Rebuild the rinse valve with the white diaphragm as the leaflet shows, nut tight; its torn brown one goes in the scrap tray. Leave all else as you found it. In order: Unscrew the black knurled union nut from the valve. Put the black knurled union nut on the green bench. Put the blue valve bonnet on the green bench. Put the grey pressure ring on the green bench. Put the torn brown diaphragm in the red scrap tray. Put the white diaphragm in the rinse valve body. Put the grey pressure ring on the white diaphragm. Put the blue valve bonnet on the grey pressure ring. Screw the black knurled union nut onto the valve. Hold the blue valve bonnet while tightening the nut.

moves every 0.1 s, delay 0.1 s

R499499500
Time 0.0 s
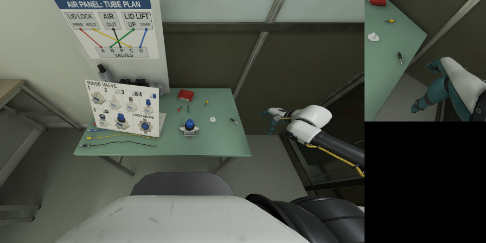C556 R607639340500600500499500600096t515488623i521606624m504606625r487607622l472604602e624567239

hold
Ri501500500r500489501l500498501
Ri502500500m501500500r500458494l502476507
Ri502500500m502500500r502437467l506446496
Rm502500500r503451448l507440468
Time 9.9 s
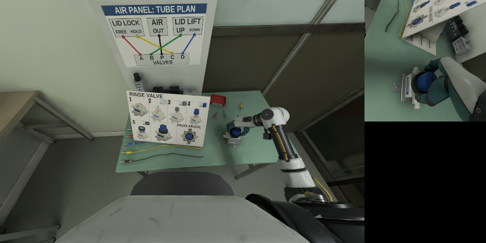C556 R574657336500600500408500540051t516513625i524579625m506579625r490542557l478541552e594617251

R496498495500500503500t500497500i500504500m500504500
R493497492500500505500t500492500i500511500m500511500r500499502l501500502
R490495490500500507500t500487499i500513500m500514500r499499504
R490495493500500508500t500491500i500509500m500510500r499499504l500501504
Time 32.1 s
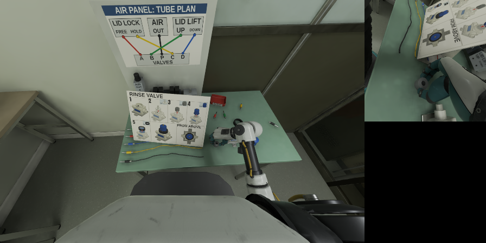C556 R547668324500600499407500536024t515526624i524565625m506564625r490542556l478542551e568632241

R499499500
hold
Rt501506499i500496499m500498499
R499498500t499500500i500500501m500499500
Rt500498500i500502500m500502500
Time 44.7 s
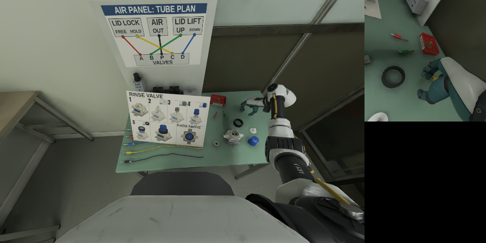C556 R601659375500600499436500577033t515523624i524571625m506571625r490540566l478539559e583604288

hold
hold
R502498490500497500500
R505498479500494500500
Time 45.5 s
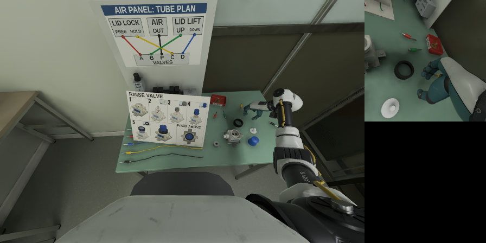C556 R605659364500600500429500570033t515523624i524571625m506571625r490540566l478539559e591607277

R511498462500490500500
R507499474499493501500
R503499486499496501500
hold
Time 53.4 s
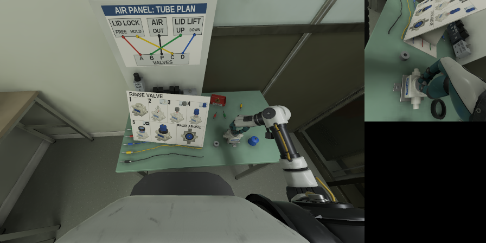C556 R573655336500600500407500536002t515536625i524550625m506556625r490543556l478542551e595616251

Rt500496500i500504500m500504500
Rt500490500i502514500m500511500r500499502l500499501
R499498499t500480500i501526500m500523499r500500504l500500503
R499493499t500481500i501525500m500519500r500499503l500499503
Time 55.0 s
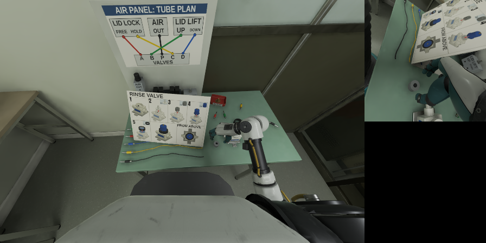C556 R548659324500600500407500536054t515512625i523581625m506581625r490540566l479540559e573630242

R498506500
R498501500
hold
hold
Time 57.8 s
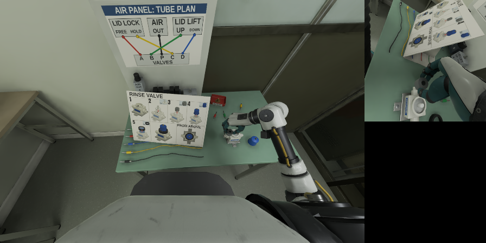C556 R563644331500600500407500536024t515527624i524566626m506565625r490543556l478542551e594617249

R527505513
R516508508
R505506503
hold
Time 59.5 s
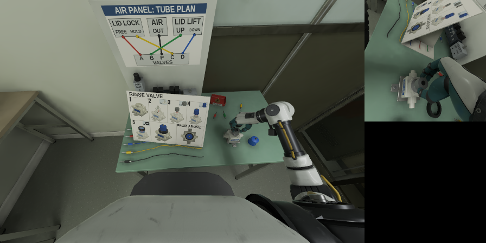C556 R574650336500600500407500536024t516526624i524566626m506565625r490543556l478542551e597614252

R499509500
R499508500
R499505500
hold
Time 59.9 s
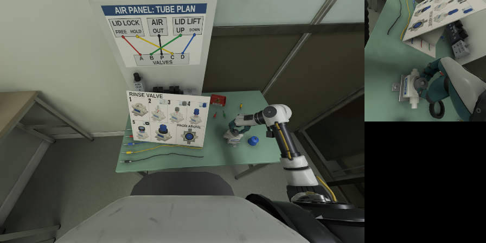C556 R574654336500600500407500536024t516526624i524566626m506565625r490543556l478542551e595615252

R499500500
hold
Rt501511498i499492498m500497499
hold
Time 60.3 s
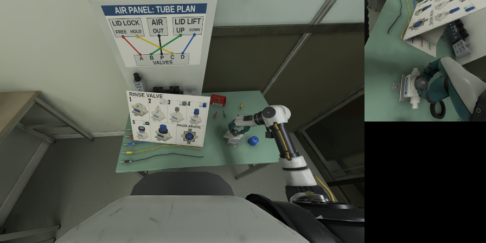C556 R574655336500600500407500536024t516526624i524566626m506565625r490543556l478542551e595616252

Rt500506499i499496499m500498500
R498498499t501500500i499500500m500499500
Rt501498500i500502500m500502500
R499498500t501496500i500504500m500504500
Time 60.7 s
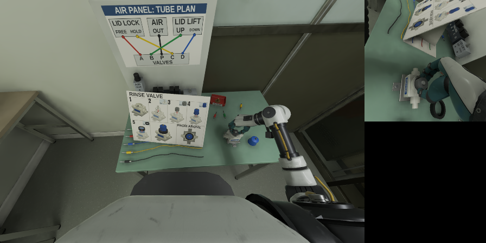C556 R574655336500600500407500536025t515526624i524566626m506565625r490543556l478542551e595616252

Rt500490500i500512500m500513500r500499502l500499501
R499498500t499479500i500522500m500521500r500496504l501497503
R499493499i500520500m500520500r500499505l500499504
R499484499r500499503l500499503
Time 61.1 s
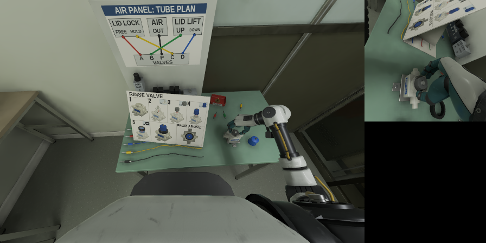C556 R574655336500600500407500536049t516514625i524579626m506578626r490541558l478540552e595616252

R504478498500497500500r500500502l500501504
R513477496500493500500r500501504l501499504
R524482493500488500500r500501504l501499504
R533491490500484500500r500500502
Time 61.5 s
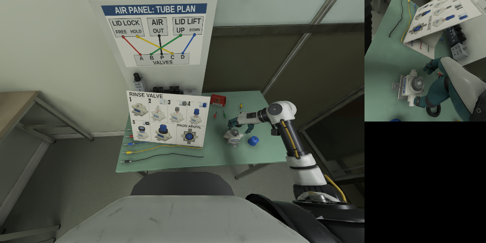C556 R576648335500600500405500532073t515503624i524591626m506590625r490541562l478540557e600611252

R538497489499481500500i500499500r500499501
R539498488499480500500r500499501
R536503489500482500500
R530512491500486500500r500500501
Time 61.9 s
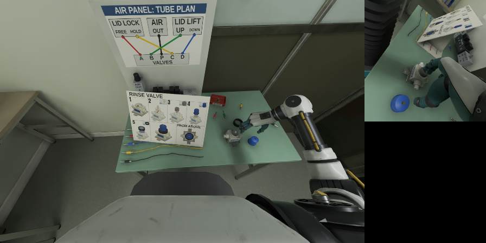C556 R591646331500600500400500507073t515503624i524591626m506590625r490541565l479539559e606603255

R522518493500491499500
R512519495
R505515497
hold
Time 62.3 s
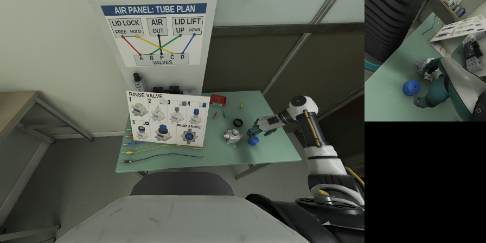C556 R601652328500600500400500493073t515503624i524590626m506590625r490540566l479539560e605603257

hold
hold
R499506499t500512500i500490500m500488500
R499513499
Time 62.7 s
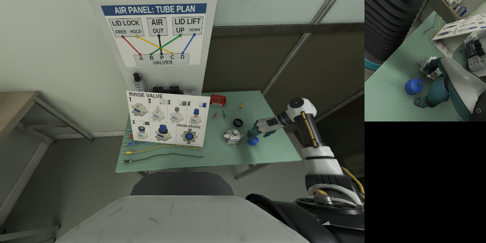C556 R601654328500600500400500493073t515503624i524590626m506590625r490540566l479539560e604604258

R498520499t500511500i500490500m500488500
R499520499t500510500i500489500m500488500
R499516499t500510500i500488500m500495500
R499509499t500509500i500493500m500494500
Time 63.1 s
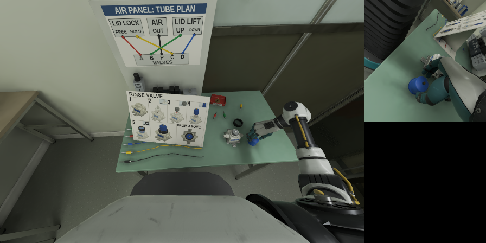C556 R601662328500600500400500493045t515516625i524577626m506575626r490540566l479539560e601608259

R499503500t500499499i500498499m500498499
Rt501505499i499496499m500496499r500500499l500500499
R499500500t501512497i499493498m500494498r500500497l501500497
Rt502517497i499492499m500493498
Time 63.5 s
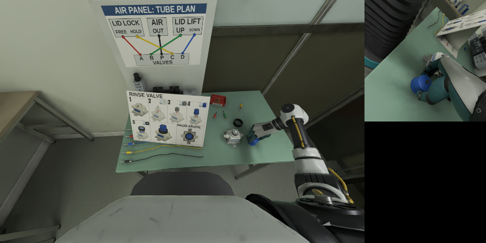C556 R602665328500600500400500493037t515519624i524571625m506571625r490540566l479539559e600609259

Rt501516497i499492498r500500497l501501497
Rt501517497i499491498m500492498r500500497l501500497
Rl500500498
Rr500500497l500500498
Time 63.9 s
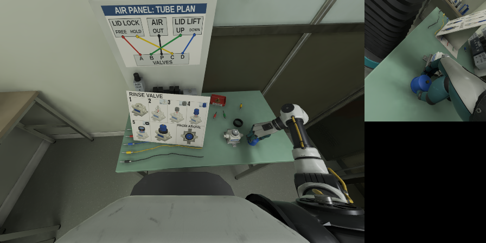C556 R602665328500600500400500493035t515520624i524570625m506570625r490540562l479539556e600609259

hold
R499498499t501517496r500501497l500501498
R499493499
R499485500
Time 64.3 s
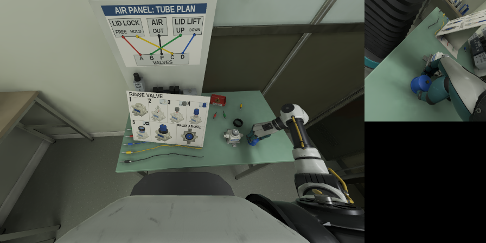C556 R602665328500600500400500493035t515520624i524570625m506570625r490541558l479540553e600609259

R499473500r499501499l500501499
R498464499
R498458499499500500500
R496458500r500501499l500501499
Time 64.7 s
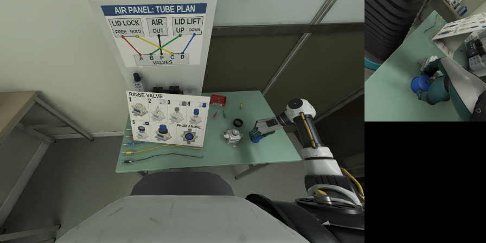C556 R601654328501600500400501493035t515521624i524570625m506570625r490542557l478541552e604605257

R489465503499504498500
R480475506499509496500
R470486508499513494500
R464493510499515492500
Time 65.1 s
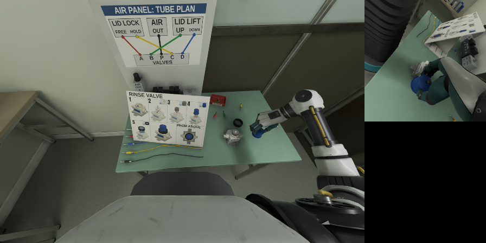C556 R596641330504600499400504501035t515521624i524570625m506570625r490543556l478542551e608599256

R460498511499516491500
R459499512499517491500
R459500512499517492500
R462501512499516492500
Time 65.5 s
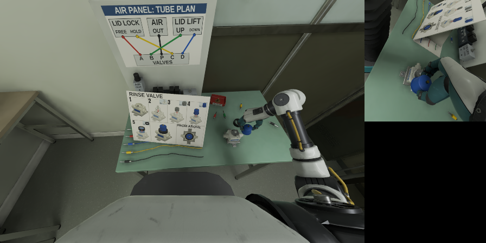C556 R581641334516599495404517524035t515521624i524570625m506570625r490543556l478542551e600609258

R470505509500510495500
R481507505500504497500
R491506502
hold
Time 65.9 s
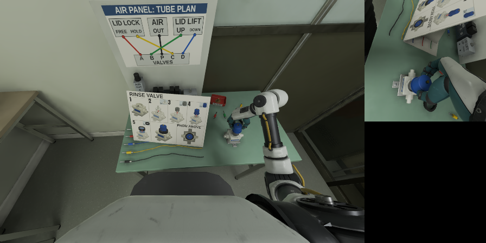C556 R571643337521597492409523535035t515521624i524570625m506570625r490543556l478542551e584621263

hold
hold
hold
R499501499
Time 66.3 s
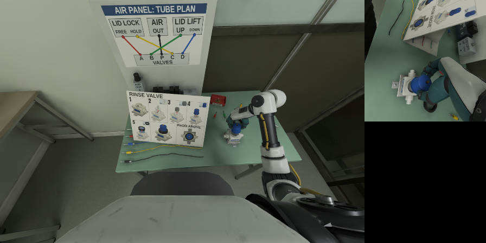C556 R571644337521597492409523535035t515521624i524570625m506570625r490543556l478542551e581622263

R499503499
R499504499
R499503500
R499503500
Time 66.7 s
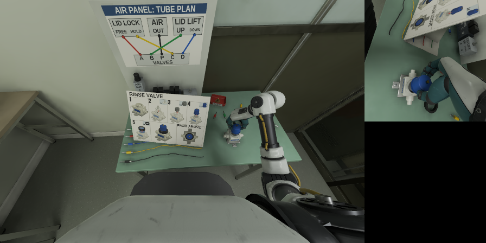C556 R571645337521597492409523535035t515521624i524570625m506570625r490543556l478542551e581622263

R499503499
R501502498501500501500
R503500498501500502500
R505500498502500504500
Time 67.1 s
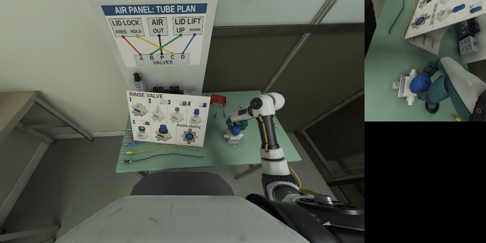C556 R572647337521598492409522535035t515521624i524570625m506570625r490543556l478542551e581622262

R505500497503500507500
R505501497503500508500
R503502498503500507500
R501504498502500505500
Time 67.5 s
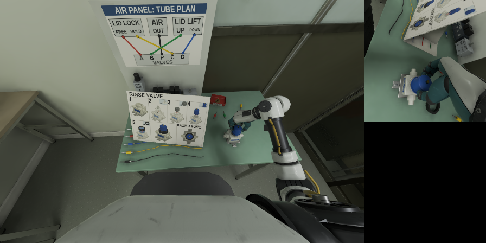C556 R573648336512599496407512535035t515521624i524570625m506570625r490543556l478542551e590618257

R500504499
R498503500
R497501501t503517496m500491497
R497500501501500501500
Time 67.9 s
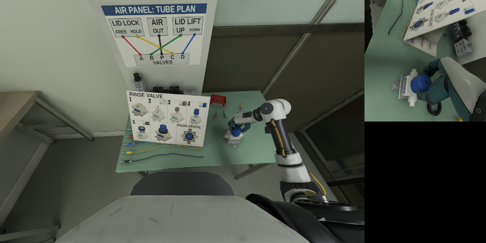C556 R573650336508600497407509536035t515521624i524570625m506570625r490543556l478542551e592617255

hold
R499500499501500503500
R500500499502500504500
R501501498502500505500
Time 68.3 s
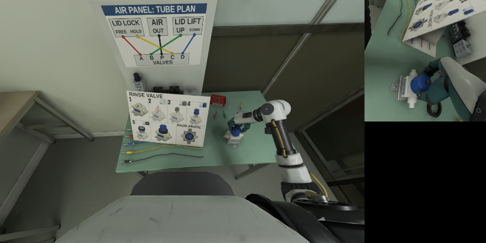C556 R573651336505600498407506536035t516520624i524570625m506570625r490543556l478542551e592617255

R502500498502500504500
hold
R499499500500500501500t500517496
hold
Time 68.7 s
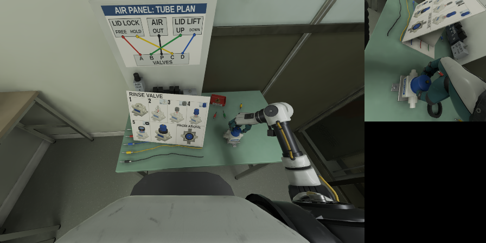C556 R574651336501600500407501536035t516520624i524570625m506570625r490543556l478542551e596614252

hold
hold
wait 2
R500499499
hold
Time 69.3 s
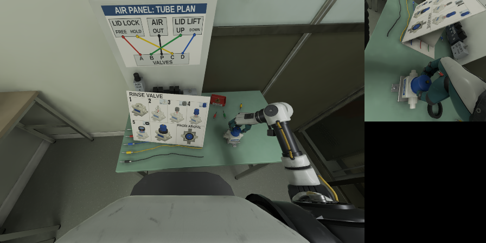C556 R573651336500600500407500536035t515520624i524570625m506570625r490543556l478542551e596615252

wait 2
Rt501509499i499496499m500496499
R499498500t501500500i500499500m500499500
Rt500498500i500502500m500502500
Rt500496500i500504500m500504500
Rt500491500i500512500m500513500r500499502l500499501
R499497500t500479500i500522500m500523500r500497503l501498505
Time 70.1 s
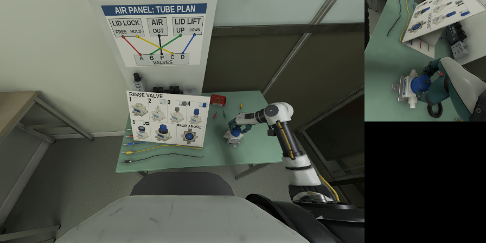C556 R574651336500600500407500536040t515517624i524573625m506572625r490543556l478542551e596614252

R499490500t500483500i500519500m500520500r500498506l500499503
R499481500r500499504l501498504
R501470503l501498503
R505465509r500500502l501499503
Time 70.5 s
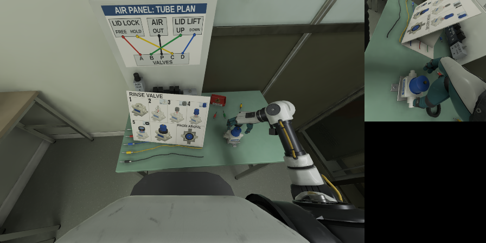C556 R574648336500600500407500536081t515499624i524594625m506595625r490540561l478540555e598613252

R513473523r500500502
R521485537r500500502l500500502
R525495545r500500502
R525501544r500500502
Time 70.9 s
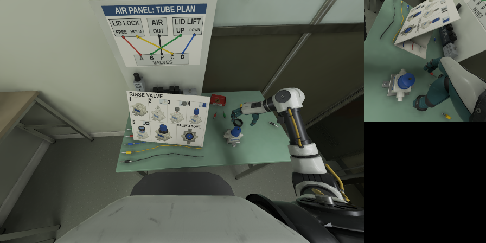C556 R579638345500600500407500536082t515498624i524595625m506596625r490540564l479539558e597610263

R520512535
R513523524
R507532512
R503537505
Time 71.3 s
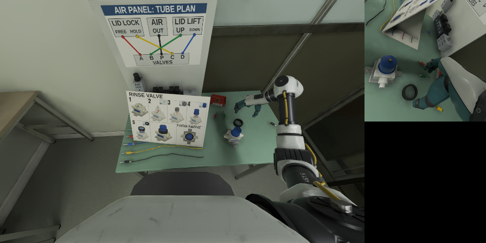C556 R588642359500600499407500536082t515498624i524595625m506596625r490540566l479539559e588607280

R502539501
R501536501
R500529501
R500521501
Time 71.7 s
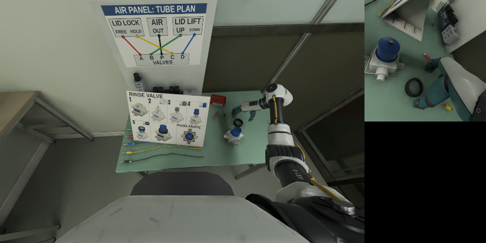C556 R589658362500600499407500536082t515498624i524595625m506596625r490540566l479539559e583609283

R500509500
R499502499
hold
hold
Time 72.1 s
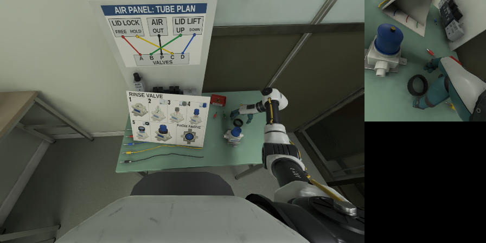C556 R589664362500600500407500536082t515498624i524595625m506596625r490540566l479539559e582609284

R499498499
R499502499t500512500i500488500m500488500
R499509499
R499513498500500501500t500512500i500489500m500488500
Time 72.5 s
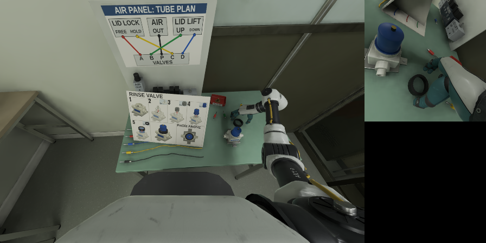C556 R589665362500600500407500536069t515504625i524588626m506589626r490540566l479539559e581609284

R499512498t500511500i500494500m500490500
R499507499t500504500i500495500m500495500
Rt500498500i499500500m500499500
Rt500507500i499497500m500496499r500500499l500501500
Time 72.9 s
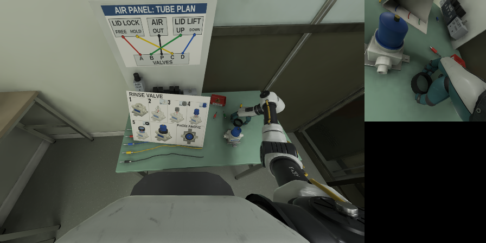C556 R589670362499600500407499536054t515511625i524581626m506580626r490540566l479539559e580609286

Rt501516498i499493499m500493498r500500497l501501498
Rt501523497i499490499m500490498
Rt501521497m500490498r500500497l501500497
Rt501523496i499488498m500488497r500500497
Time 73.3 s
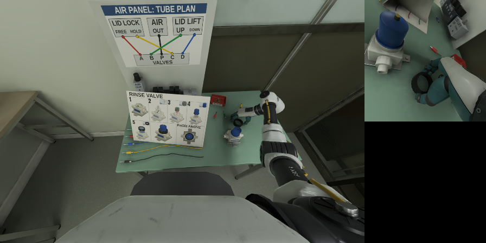C556 R589670362499600500407500536052t515513624i524580625m506580625r490540563l479539557e580609286

Rl500500498
Rr500500497l500500498
hold
R499495499i499489499m500488498r500501497l500501498
R499488499
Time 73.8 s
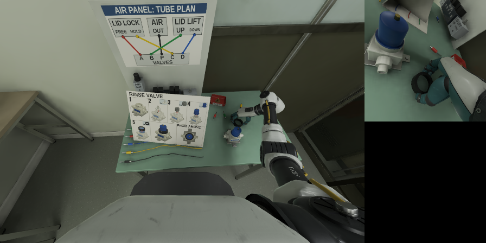C556 R589670362500600500407500536051t515513624i524579625m506579625r490540559l479539554e580609286

R500477499
R499467498r500501499l500501498
R499459498
R499455498
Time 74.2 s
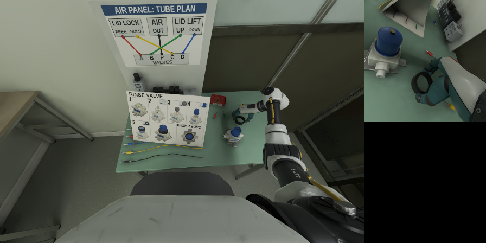C556 R589661362500600500407500536051t515513624i524579625m506579625r490541557l478541552e582609284

R499453498r499501499l500501499
R496455495
R492463488500496500500
R486474478500489500500
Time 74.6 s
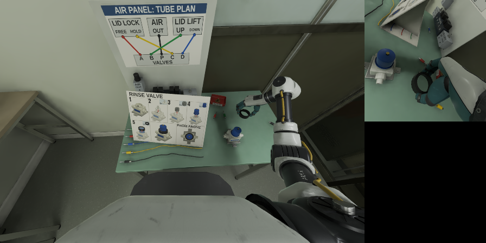C556 R589643361500600500407500535051t515513624i524579625m506579625r490542556l478542551e587607281

R481487469500483500500
R478494464499481500500
R476498461499481500500
R475500460500480501500
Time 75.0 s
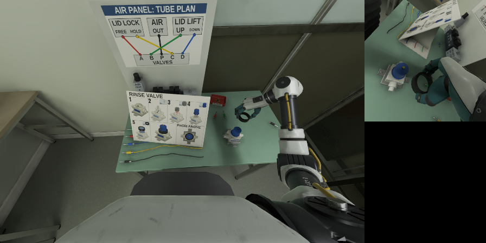C556 R581638348501600500401501513051t515513624i524579625m506579625r490542556l478542551e591609275

R479503466500484501500
R485508476
R491508487499497501500
hold
